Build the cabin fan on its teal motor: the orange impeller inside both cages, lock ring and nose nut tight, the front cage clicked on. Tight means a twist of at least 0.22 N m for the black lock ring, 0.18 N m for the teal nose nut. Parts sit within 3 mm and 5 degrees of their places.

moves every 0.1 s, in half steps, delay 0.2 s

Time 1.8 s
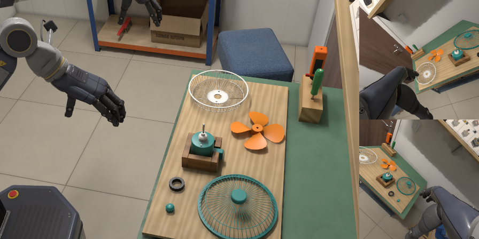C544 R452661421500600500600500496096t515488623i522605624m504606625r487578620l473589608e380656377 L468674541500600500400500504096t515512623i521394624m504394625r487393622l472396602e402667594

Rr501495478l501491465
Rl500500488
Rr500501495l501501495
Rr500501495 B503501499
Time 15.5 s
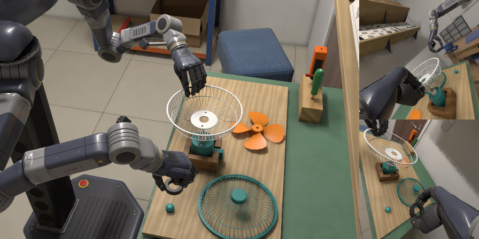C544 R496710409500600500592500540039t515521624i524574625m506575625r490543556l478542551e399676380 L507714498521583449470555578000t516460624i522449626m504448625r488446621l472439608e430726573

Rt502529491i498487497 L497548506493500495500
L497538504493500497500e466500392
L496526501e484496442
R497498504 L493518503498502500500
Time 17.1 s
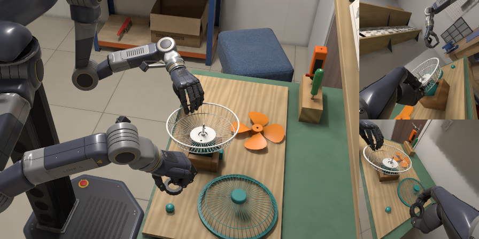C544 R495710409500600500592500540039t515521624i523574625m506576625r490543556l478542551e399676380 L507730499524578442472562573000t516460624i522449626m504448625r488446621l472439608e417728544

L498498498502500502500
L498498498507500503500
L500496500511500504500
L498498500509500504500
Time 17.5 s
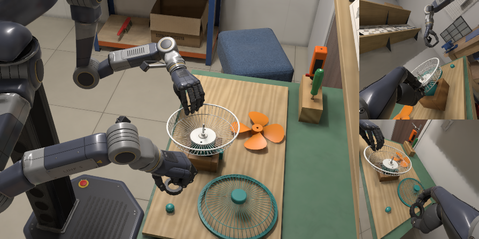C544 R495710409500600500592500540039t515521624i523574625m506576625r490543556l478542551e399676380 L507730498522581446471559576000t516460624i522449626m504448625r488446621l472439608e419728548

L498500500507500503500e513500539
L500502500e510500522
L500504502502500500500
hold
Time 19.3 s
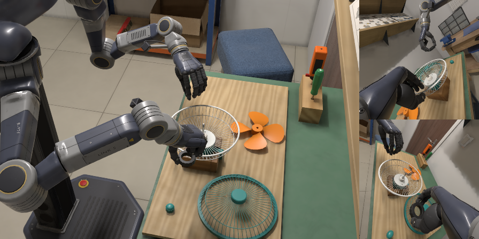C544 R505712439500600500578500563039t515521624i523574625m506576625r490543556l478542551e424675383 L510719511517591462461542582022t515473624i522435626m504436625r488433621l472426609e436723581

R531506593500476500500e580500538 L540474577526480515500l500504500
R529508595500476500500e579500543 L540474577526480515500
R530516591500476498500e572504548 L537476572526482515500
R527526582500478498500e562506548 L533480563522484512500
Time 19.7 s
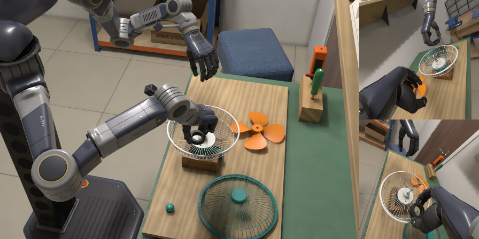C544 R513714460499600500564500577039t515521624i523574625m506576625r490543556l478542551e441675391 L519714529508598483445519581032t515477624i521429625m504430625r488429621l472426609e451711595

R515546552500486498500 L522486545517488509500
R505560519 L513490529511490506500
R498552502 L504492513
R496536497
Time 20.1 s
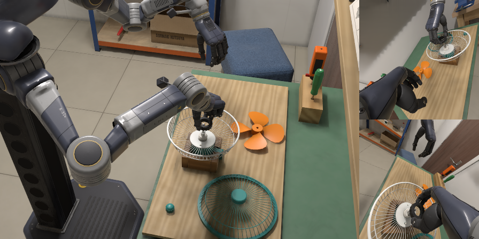C544 R518722475500600499553500585039t515521624i523574625m506576625r490543556l478542551e449679399 L525710542500600498435502576032t515477624i521429625m504430625r488429621l472427609e458702601

R496516497
R498504500
hold
hold
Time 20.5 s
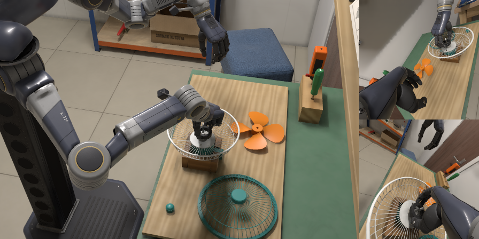C544 R518729475501600500554500584039t515521624i523574625m506576625r490543556l478542551e448682400 L525709543499600499434500575032t515477624i521429625m504430625r488429621l472427609e458702601

hold
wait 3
R496498497 L496498497
hold
hold
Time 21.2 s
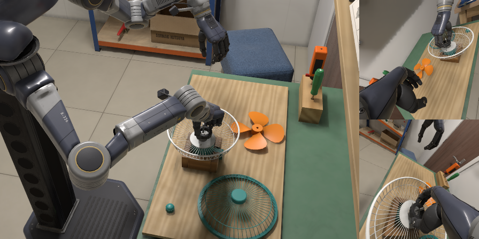C544 R518729475501600500554500584039t515521624i523574625m506576625r490543556l478542551e448682400 L525709543499600499434500575032t515477624i521429625m504430625r488429621l472427609e458702601

L498500500
hold
Lt500501501i500499501m500499501
Lt500508502i501490502m500494502r500505498l500501500
Lt500520502i502479502m501482502r501518487l503514495
Lt500529499i503470499m502472501r502530467l506531480
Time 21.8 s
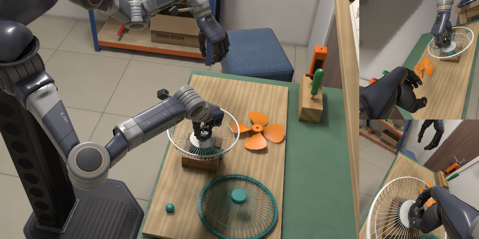C544 R518729475501600500554500584039t515521624i523574625m506576625r490543556l478542551e448682400 L525710543499600499434500575037t515479625i521426626m504428626r488430621l472427609e458702601

Lt500527497m502471499r502525454l506531462
Li501486497m502481498r501511462l501518458
Lr501501479l501503472
Lr500498494
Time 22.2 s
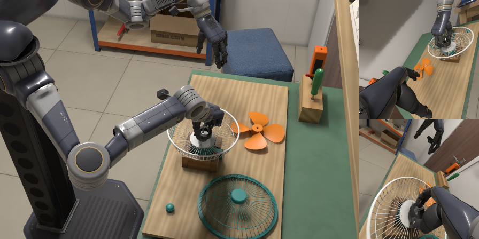C544 R518729474501600500554500584039t515521624i523574625m506576625r490543556l478542551e448682400 L525710543499600499434500575096t515510624i524397625m506396626r490461574l478462572e458702601

Lr500499497
Lr500500498l501500499
hold
hold
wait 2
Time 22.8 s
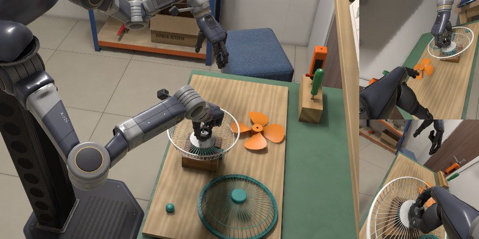C544 R518729474501600500554500584039t515521624i523574625m506576625r490543556l478542551e448682400 L525710543499600499434500575096t515512623i524394624m507394625r490460566l479461560e458702601

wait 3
R494502501
R491506502
R493508503
R496508501
R498508500
R498508498
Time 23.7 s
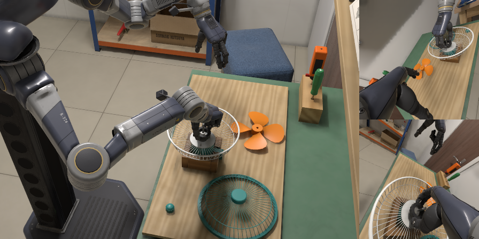C544 R517731475501600500554500584039t515521624i523574625m506576625r490543556l478542551e447683400 L525709543499600499434500575096t515512623i524394624m507394625r490460566l479461560e458702601

hold
R498502500
hold
R498500500500500502500
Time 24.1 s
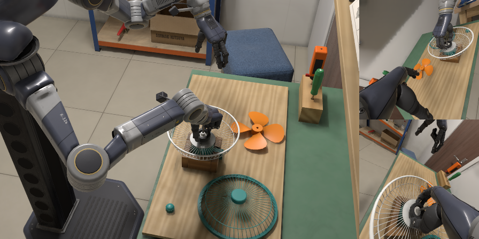C544 R517732475501600500554500584039t515521624i523574625m506575625r490543556l478542551e447684400 L525709543500600499434500575096t515512623i524394624m507394625r490460566l479461560e458702601

hold
hold
R498500500500500500500
hold
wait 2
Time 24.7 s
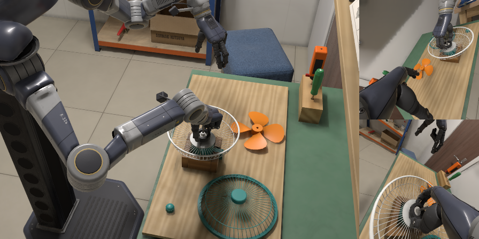C544 R517732475500600500554500584039t515521624i523574625m506575625r490543556l478542551e447684400 L525709543500600499434500575096t515512623i524394624m507394625r490460566l479461560e458702601

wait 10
R498500500500516500500e499494496
R498500500500536500500
R500502500500556500500e492514500
R500502500500572500500i499486497m500485495
R500502500500582502500m500485496
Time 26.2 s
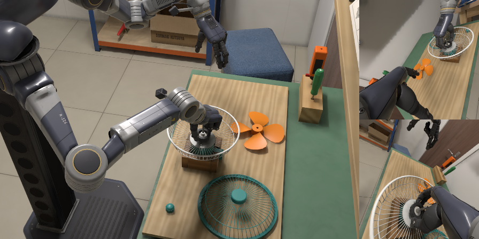C544 R517732475500600500573499568039t515521624i523574625m506575625r490543556l478542551e446685399 L525710543499600499434500575096t515512623i524394624m507394625r490460566l479461560e458702601

R500502500498588502500
R500502500498592500500
R500502500500596500500
R500500498500596500500e547518574
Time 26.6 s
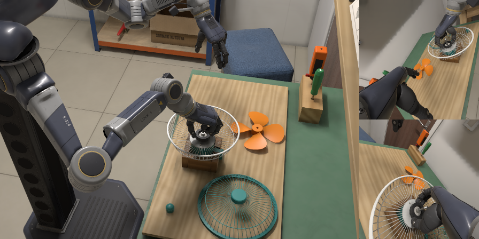C544 R518732475500600500600500510039t515521624i524573625m506575625r490543556l478542551e448691406 L525710543499600499434500575096t515512623i524394624m507394625r490460566l479461560e459702601

R500500498498596502500
R500502498498596502500e549504587
R498502498500596500500
R499500496500592500500
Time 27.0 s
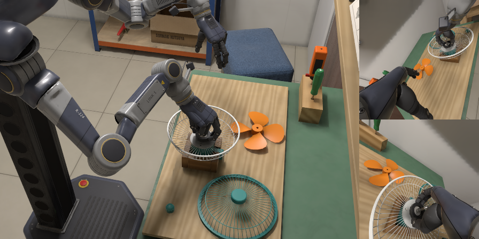C544 R518732475500600500580500441039t515521624i524573625m506575625r490543556l478542551e458694424 L526710543499600499434500575096t515512623i524394624m507394625r490460566l479461560e458702601

R496502497500586502500t503528492i498487497m500486496e540472567
R496502499500582502500e558418539
R496502497500586500500e561392534
R497500495500588500500t501520495i499491498m500490497e543410543
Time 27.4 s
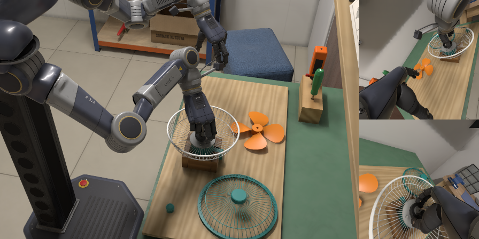C544 R518733475500600499526499403039t515521624i524574625m506576625r490543556l478542551e468687438 L526710543499600499434500575096t515512623i524394624m507394625r490460566l479461560e458702601

R497500495502570500500t500506499i500497500m500497500e525442539
R496500497502542500500t500499500i500501500m500501500e510470522
R494500499502506500500t500498500i500503500m500503500
R494500499502474500500t500498500i500504500m500504500
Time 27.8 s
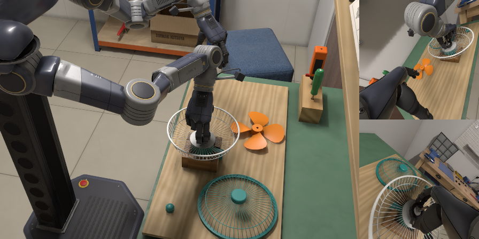C544 R518733475500600499475499403041t515519624i524574625m506576625r490543556l478542551e474672445 L526710543499600499434500575096t515512623i524394624m507394625r490460566l479461560e458702601

R494500499500438500500t499496500i500504500m500504500e497488461
R494500499500410500500t499493500i499505500m500503500r500499502l500500503
R496498497500402498500t499495500i499503500m500501500r500498506l501498505e489476429
R498498498500402498500t500498500r500498504l501497504
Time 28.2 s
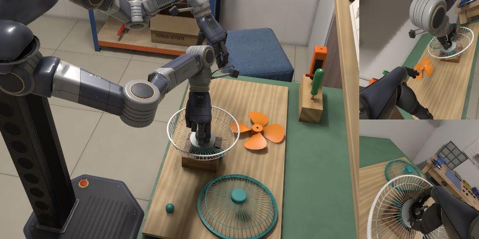C544 R518733475500600500517500401051t515514624i524579625m506581625r490543556l478542552e473670437 L525710543499600499434500575096t515512623i524394624m507394625r490460566l479461560e458702601

R498498500500400500500r500498506l501498504e478470423 L498498498
R498498500500400500500t500501500r500499505l500500503
R496498497500402500500e463470418
R496500499502402500500l500500502
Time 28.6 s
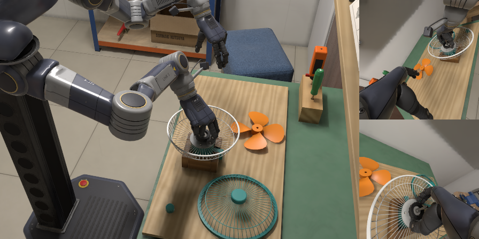C544 R518733475500600499581499441054t515512624i523581625m506581625r490540563l479539557e469664419 L526709543499600499434500575096t515512623i524394624m507394625r490460566l479461560e458702601

R498498500502400500500r500500501e451472426
R498498498502404500500e456464441
R498498498502416500500
R500498498502428500500e483450481 Le504500501
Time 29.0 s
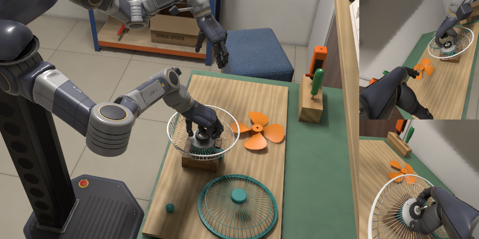C544 R517733475499600499599501513053t515513624i523581625m506581625r490540566l479539559e459657403 L526709543500600499434500575096t515512623i524394624m507394625r490460566l479461560e458702601

R502498498502436500500
R502496498502444498500
R502496498502452498500
R502496498500454500500
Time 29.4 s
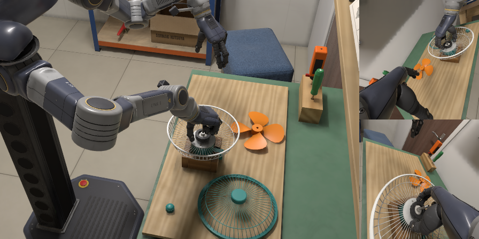C544 R517733475500600500580501559053t515513624i523581625m506581625r490540566l479539559e456648400 L526709543499600499434500575096t515512623i524394624m507394625r490460566l479461560e458702601

R500498500500452500500e488574488
R500498500500442500500e481612490
R498498500500432498500e490618510
R496500499500426500500
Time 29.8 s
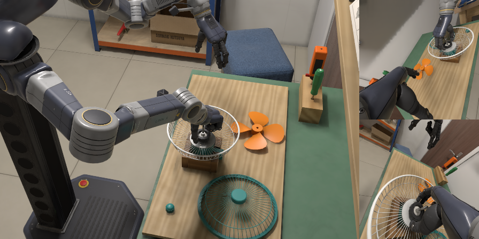C544 R518733475500600500552501585053t515513624i523581625m506581625r490540566l479539559e454662398 L525709543500600499434500575096t515512623i524394624m507394625r490460566l479461560e458702601

R498502500500416500500
R500500500500404500500t500505500i500495500m500495500
R498500502500400500500
R498496502500408500500t500505500m500495500
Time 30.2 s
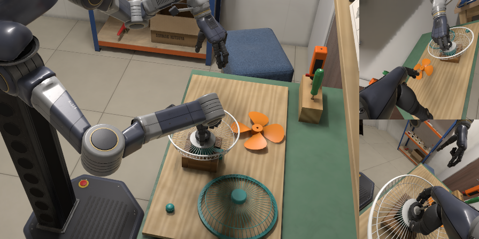C544 R518733474500600500491500600051t515513624i523580625m506580625r490540566l479539559e460674408 L525709543500600499434500575096t515512623i524394624m507394625r490460566l479461560e458702601

R498496500500442500500t500504500i500496500m500495500
Ri500499500m500499500
R496498497498512498500t501520496i499492499m500492498r500500498l500500498e498496489
R496500497498538498500t502535490i499485497m500486495r500500497
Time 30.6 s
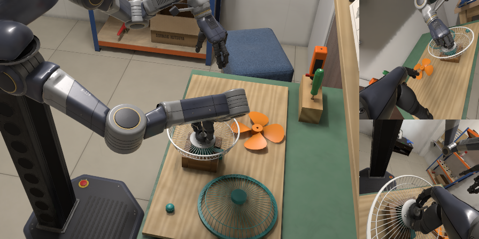C544 R518733475499600501449499586043t516516625i523575625m506574625r490540566l479539559e467672420 L526710543499600499434500575096t515512623i524394624m507394625r490460566l479461560e458702601

R496500497498570500500t504540486i498482495m499482493l501500497e461508438
R496500499498594500500t505539486i498480495m499480493r500500497
R496500499500596500500t505536488i498481495m499482494r500500497l501501498e442498428
R498498500500592498500t504532491i499484497m500485496l500500498e458474443
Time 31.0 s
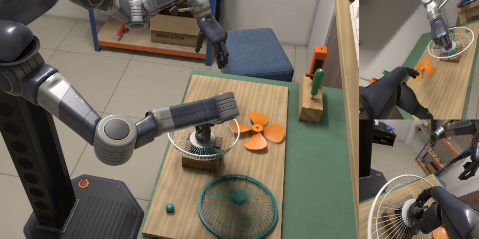C544 R518733475500600500495500600039t514519624i523574625m506573624r491540563l479539556e459674407 L526709543499600499434500575096t515512623i524394624m507394625r490460566l479461560e458702601

R498498500500580498500t504527493i499486498m500487497r500500497l500500498
R496500499500566498500t503521495i499490498m500490497l500500498e486456475
R496500499500558500500t503515497i499492499m500493498r499501497l500501498
R498500500500556500500t503510498i499495499m500495499l500501498e509440498
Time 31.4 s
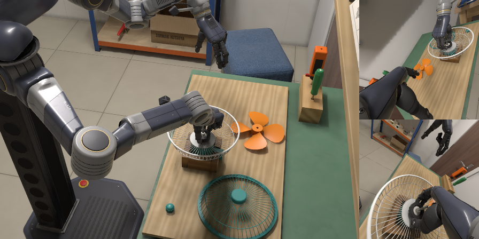C544 R518733475500600500553500585040t514519624i524574625m506574625r491540559l479540554e452666397 L525709543499600499434500575096t515512623i524394624m507394625r490460566l479461560e458702601

R496500499498556500500t503508499i499495499m500495499l500501498
R496500499498556500500t502512499i499494499m500494499r500501499
R496500499500554500500t502518497i499490499m500491498r500502499l500501499
R496500499500558500500t503526493i499486497m500487496e513518515
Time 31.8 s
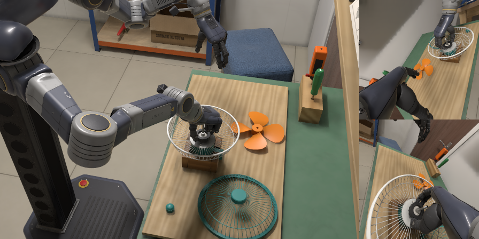C544 R518733475500600500584500555041t515518624i524575625m506574625r490541557l478541552e454657398 L526709543499600499434500575096t515512623i524394624m507394625r490460566l479461560e458702601

R496500499498574500500t503525494
R498500502498590500500t503521495i499488497m500488496e536540546
R498500502498600500500t503519496i498488498m500489497
R498500500498604500500t503518496i498490498m500490497r500501499e554532581
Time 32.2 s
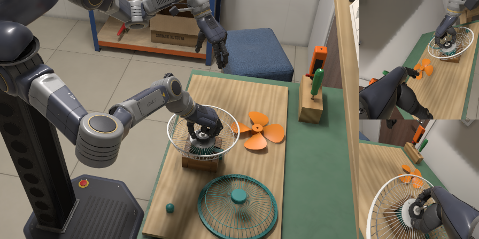C544 R518733475500600501600500503040t515519624i524574625m506574625r490542556l478542551e458664403 L526709543499600499434500575096t515512623i524394624m507394625r490460566l479461560e458702601

R498500500498606500500t503517496
R498498500498608500500e545530596
R498498500498608502500t503519496
R498498500498608502500t503523495i499488498m500489497e529522595
